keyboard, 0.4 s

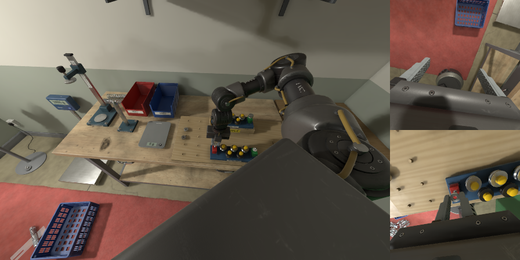R 108 601 396, -1 100 1, 100 1 -9, 21. L -866 484 -125, -2 100 1, 9 -1 100, 110. Base. Head -32 52. Camera 702, -1 78 63, 100 1 0

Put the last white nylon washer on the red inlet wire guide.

R> f1 x10 L> a1 f1
